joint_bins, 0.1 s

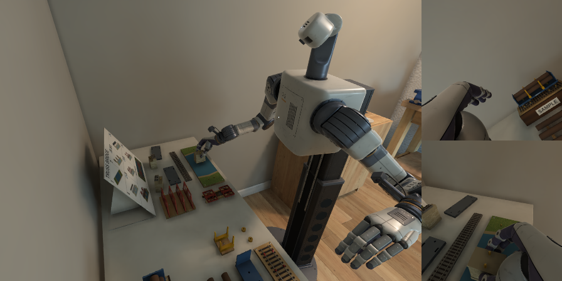R joints -13 36 -20 126 -18 -81 122, 438 -305 78, 55 18 -81, 28 -96 -2, 29, tips 15 24 124, 24 67 125, 6 67 125, -10 43 56, -22 42 51. L joints -49 5 89 142 94 -56 -25, 208 499 328, 56 14 -82, -79 -21 -58, 96, tips 15 12 123, 21 -106 124, 4 -106 125, -13 -107 122, -28 -104 102. Torso joints 780. Base. Camera 568 729 778, -16 -85 -51, -98 18 1

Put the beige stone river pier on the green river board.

127 127 128 128 127 128 129 38 128 128 128 128 128 128 128 128 128 128 128 128 128 128 128 128 128 128 128 128 128 128 255 128 128 128 128 128 128 128 128 128 128 128 128 128 128 128 128 128 128 128
